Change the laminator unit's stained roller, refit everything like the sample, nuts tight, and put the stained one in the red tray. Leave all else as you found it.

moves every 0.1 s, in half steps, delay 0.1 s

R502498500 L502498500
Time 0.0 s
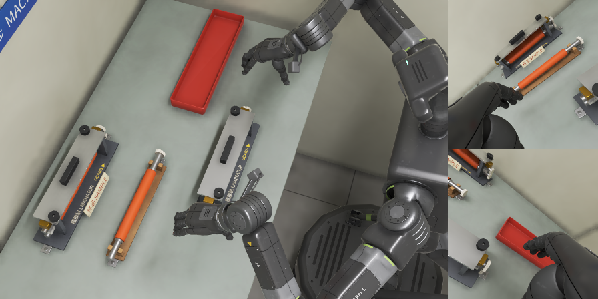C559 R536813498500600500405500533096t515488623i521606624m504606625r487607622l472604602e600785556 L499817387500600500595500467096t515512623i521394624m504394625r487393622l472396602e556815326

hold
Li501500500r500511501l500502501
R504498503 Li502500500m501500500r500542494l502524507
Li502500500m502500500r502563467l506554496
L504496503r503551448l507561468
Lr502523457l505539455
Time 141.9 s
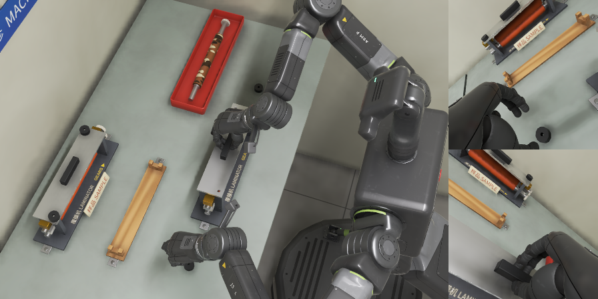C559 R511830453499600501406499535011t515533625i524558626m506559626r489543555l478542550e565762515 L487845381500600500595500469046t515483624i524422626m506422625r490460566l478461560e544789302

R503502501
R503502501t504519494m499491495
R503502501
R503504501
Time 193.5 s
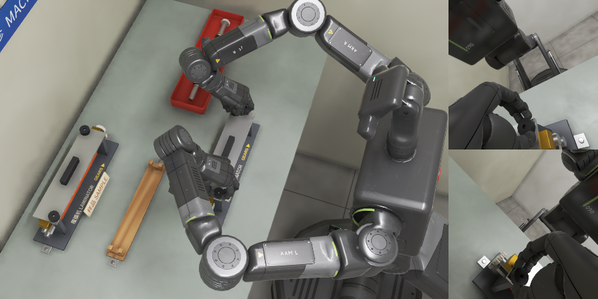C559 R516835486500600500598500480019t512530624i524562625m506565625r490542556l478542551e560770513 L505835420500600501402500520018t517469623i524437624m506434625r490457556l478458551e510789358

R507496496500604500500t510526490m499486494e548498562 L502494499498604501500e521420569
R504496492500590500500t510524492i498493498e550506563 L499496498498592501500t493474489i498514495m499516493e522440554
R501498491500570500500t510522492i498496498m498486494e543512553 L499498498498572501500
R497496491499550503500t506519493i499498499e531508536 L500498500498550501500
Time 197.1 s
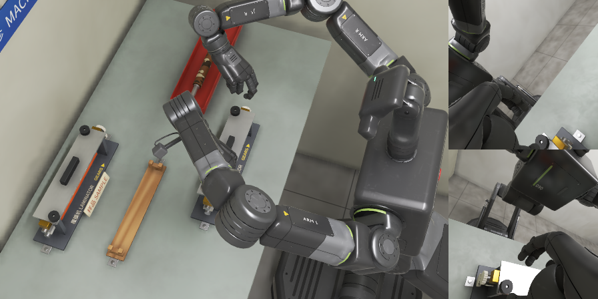C559 R518815490501600500579499438050t515514624i524579625m506579625r490541566l478539559e569765522 L504815416501600500422500562050t515486624i524421626m507420625r490460566l478460559e520758368

hold
hold
hold
hold
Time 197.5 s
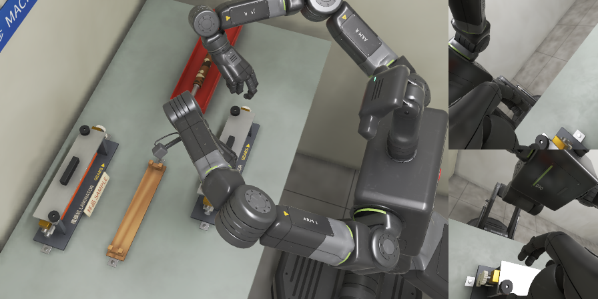C559 R518815490501600500579499438050t515514624i524579625m506579625r490541566l478539559e569765522 L504815416501600500422500562050t515486624i524421626m507420625r490460566l478460559e520758368

done
